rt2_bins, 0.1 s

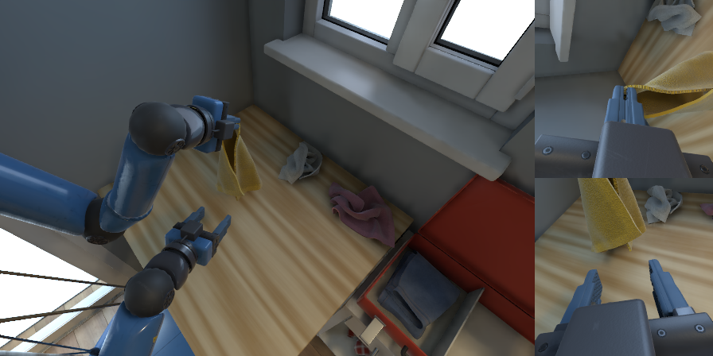R 418 -16 922, 78 45 -44, 50 -87 0, 60. L 554 60 1093, 74 33 -59, -53 -24 -81, 3. Base. Camera 327 -321 1472, 39 45 -80, 75 -66 -1

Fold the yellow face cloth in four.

0 128 128 128 128 128 128 92 128 128 128 128 128 128 240 128 128 128
